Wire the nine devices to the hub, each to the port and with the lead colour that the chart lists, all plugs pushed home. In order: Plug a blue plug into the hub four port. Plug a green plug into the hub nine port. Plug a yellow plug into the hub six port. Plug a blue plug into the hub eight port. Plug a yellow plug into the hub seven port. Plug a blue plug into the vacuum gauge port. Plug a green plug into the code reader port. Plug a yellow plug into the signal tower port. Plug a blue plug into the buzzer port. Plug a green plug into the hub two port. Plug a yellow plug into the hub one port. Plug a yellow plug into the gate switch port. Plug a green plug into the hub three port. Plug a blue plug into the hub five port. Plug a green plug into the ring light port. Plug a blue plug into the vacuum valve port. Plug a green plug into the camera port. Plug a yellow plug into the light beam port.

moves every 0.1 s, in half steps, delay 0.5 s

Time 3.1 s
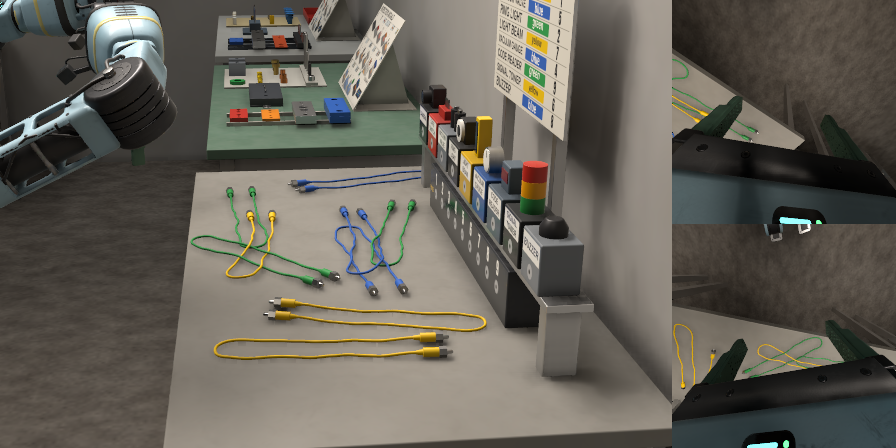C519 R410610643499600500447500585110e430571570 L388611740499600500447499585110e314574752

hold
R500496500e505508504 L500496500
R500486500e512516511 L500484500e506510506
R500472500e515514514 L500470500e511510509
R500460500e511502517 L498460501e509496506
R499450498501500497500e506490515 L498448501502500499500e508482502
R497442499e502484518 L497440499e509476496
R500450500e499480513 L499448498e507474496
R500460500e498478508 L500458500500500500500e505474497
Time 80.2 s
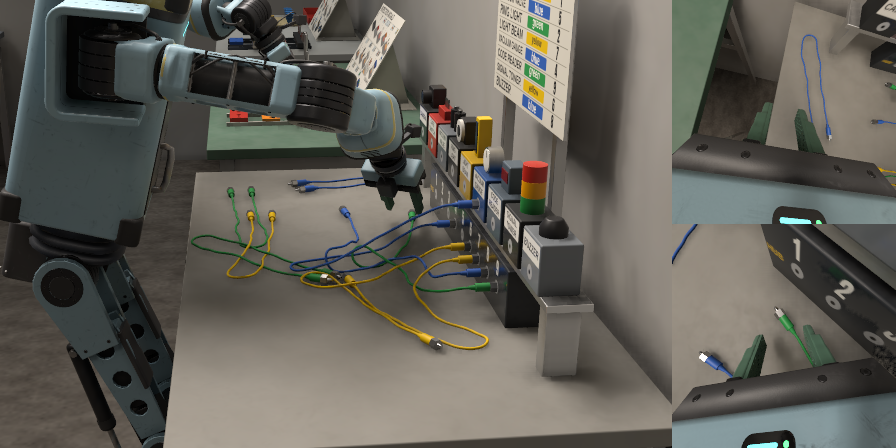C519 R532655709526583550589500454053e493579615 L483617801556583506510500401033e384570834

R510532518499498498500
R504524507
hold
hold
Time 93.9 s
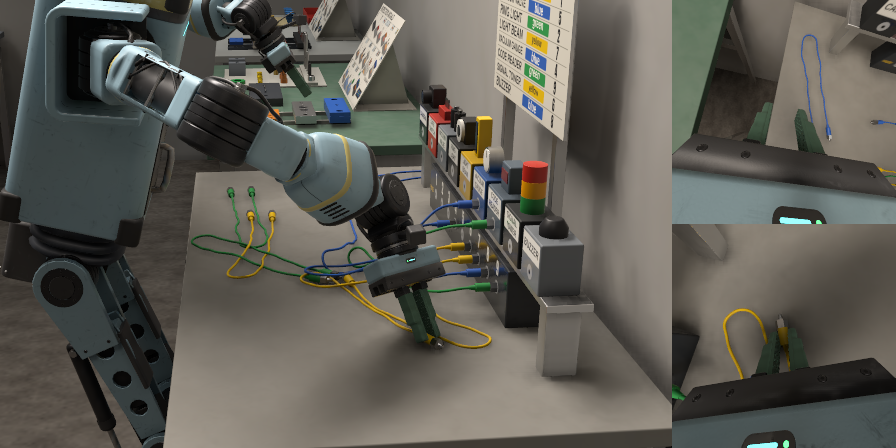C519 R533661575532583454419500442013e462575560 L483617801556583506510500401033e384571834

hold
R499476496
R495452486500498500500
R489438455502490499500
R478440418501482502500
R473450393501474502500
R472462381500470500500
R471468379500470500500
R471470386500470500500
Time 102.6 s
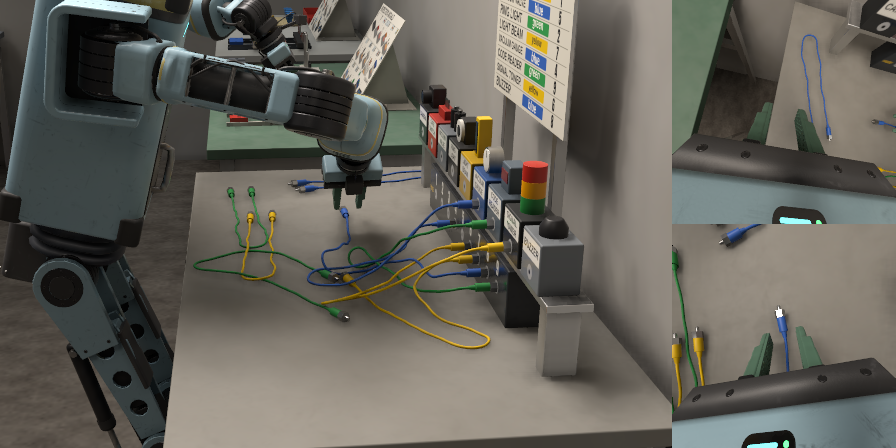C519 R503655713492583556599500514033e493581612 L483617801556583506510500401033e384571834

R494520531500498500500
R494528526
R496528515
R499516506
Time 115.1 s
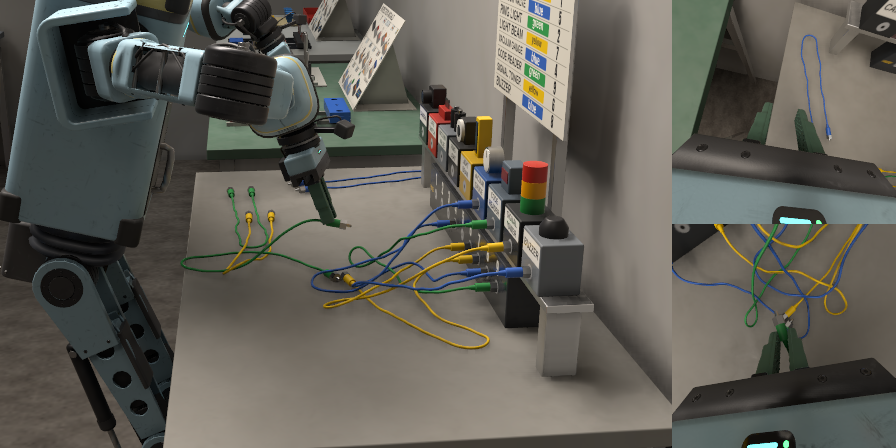C519 R496635639533594496489500401013e466564564 L483617801556583506510500401033e384571834

R492504595501498487500e534514607
R532514587501500487500e522516589
R572520584502500489500e513516573
R599526575503500491500e508518558
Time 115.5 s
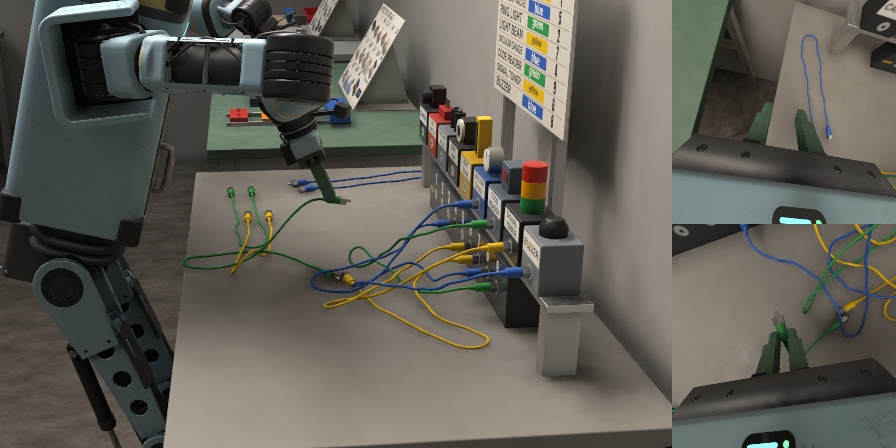C519 R495635667539592503509500400013e485563588 L483617801555583506510500401033e384571834

R611528565502498492500e504518548
R616534554502498492500e501524545
R617540544e500530543
R608542531502500496500e499532537
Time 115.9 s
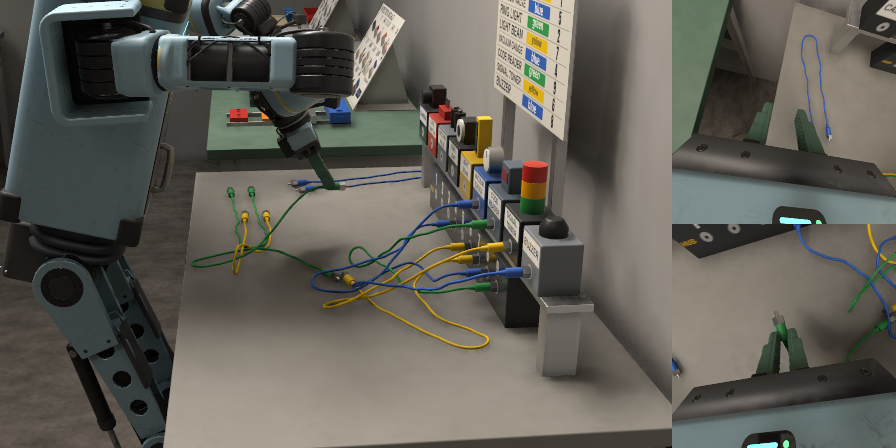C519 R497637688547588505510500401012e494566612 L483617801556583506510500401033e384570834

R597540519501500497500e497530531
R573532508
R550524502
R528512498
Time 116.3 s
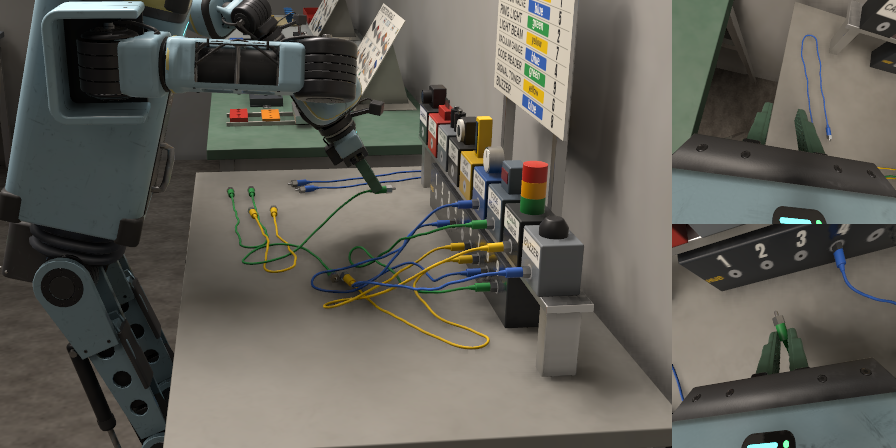C519 R521644703552585506511500401012e495570625 L483617801556583506510500401033e384570834

hold
R505498497501500497500
hold
hold
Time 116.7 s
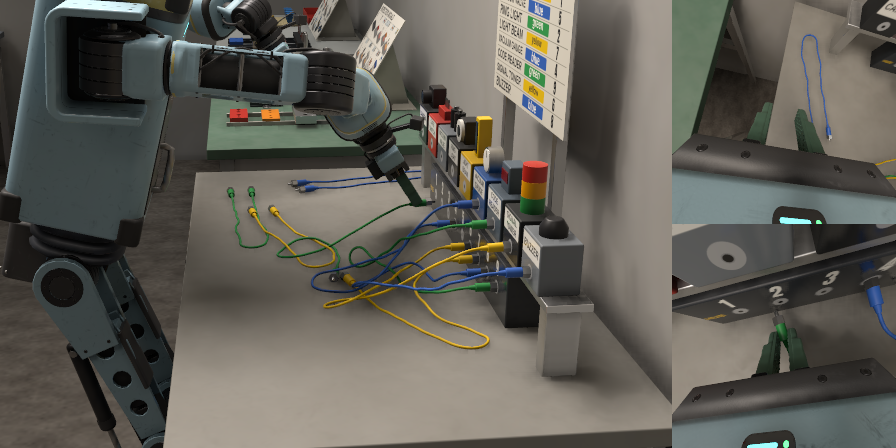C519 R539652707553585506510500401012e494577633 L483617801555583506510500401033e384571834

R500498493499502498500
R497494488498502497500
R495496489
hold
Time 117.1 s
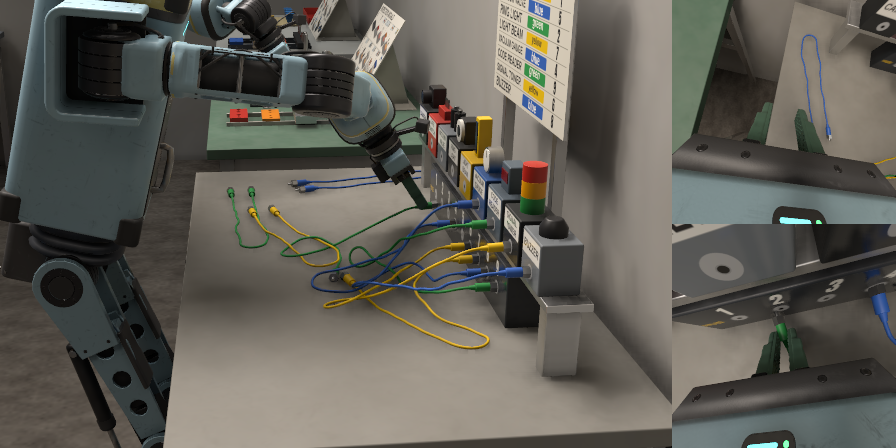C519 R541652707553585506511501401012e494578633 L483617801556583506510500401033e384571834

R506500498
R513500501
R514500503
R516498502
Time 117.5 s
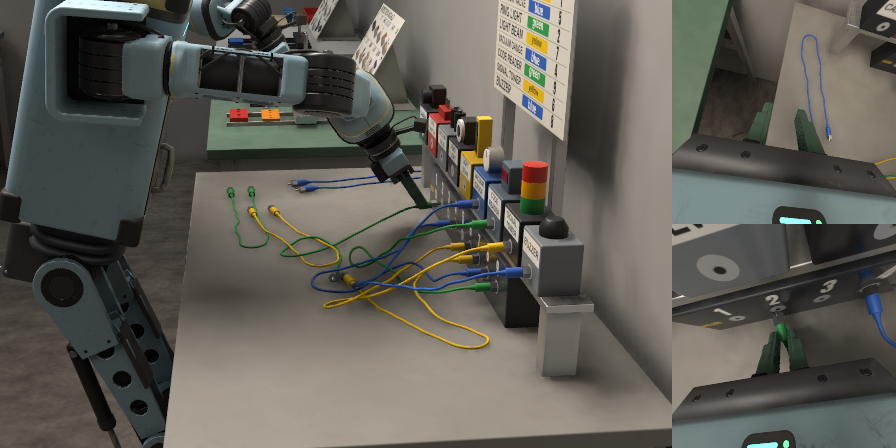C519 R540652706554584505510500401012e494577632 L483617801556583506510500401033e384571834

hold
R513498501
hold
hold
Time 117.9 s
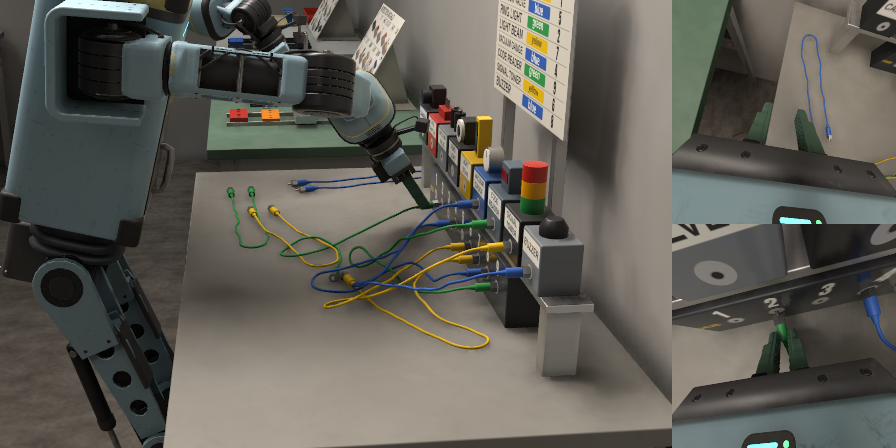C519 R541652706554584505510499401012e494577632 L483617801556583506510500401033e384571834

hold
R517498500
R524498500
R530498501
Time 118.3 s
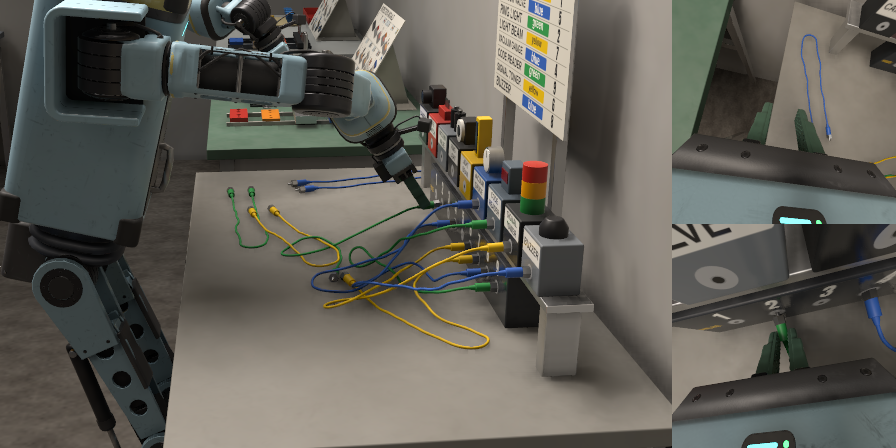C519 R542652706553585505510499401013e494578633 L483617801556583506510500401033e384571834

R532496500
R528496498
R521496498
R509496496
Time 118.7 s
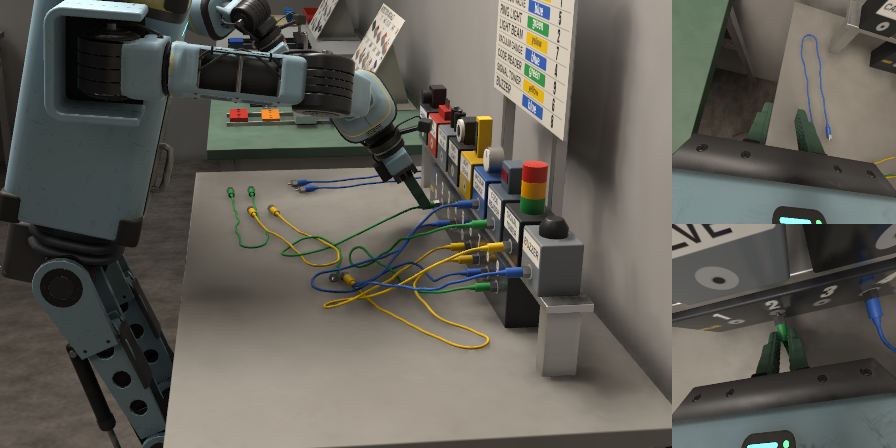C519 R542652706552585505510499401013e494578633 L482617801556583506510500401033e384571834

R498498494
R497498495
hold
hold
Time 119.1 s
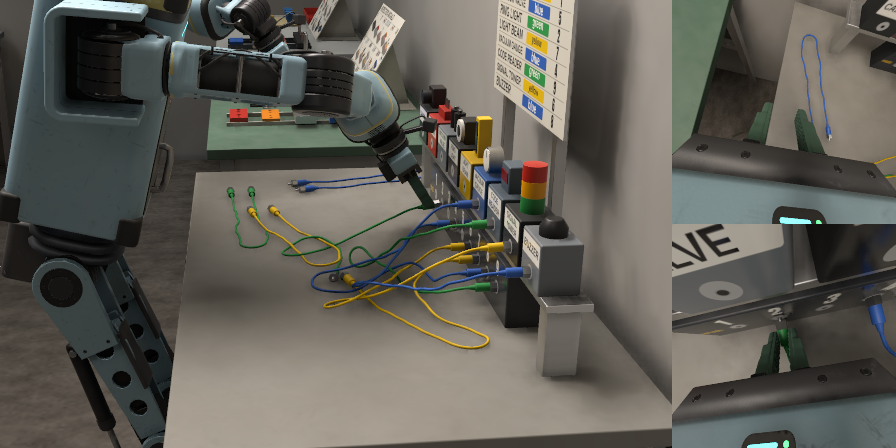C519 R544652706552585505511499401013e494578634 L482617801556583506510500401033e384571834

hold
hold
hold
hold
